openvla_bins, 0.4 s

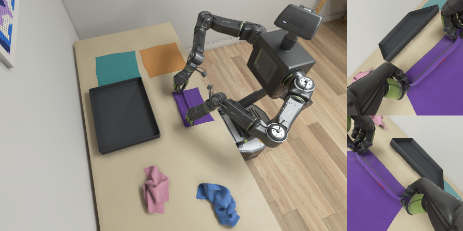R 48 -158 1295, 0 53 85, -85 45 -27, 0, tips 17 44 122, 21 58 126, 4 55 124, -12 52 122, -28 54 110. L 110 19 1187, -1 51 86, 99 -9 7, 0, tips 15 -43 122, 21 -56 125, 4 -56 123, -12 -53 122, -28 -56 109. Base. Camera 1835, 0 -52 -85

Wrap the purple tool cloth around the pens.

130 127 129 128 128 128 0 127 115 133 129 136 131 128 133 129 128 132 128 128 132 128 131 128 128 128 128 128 0 126 141 133 129 122 130 128 125 130 128 124 128 128 124 128 128 128 128
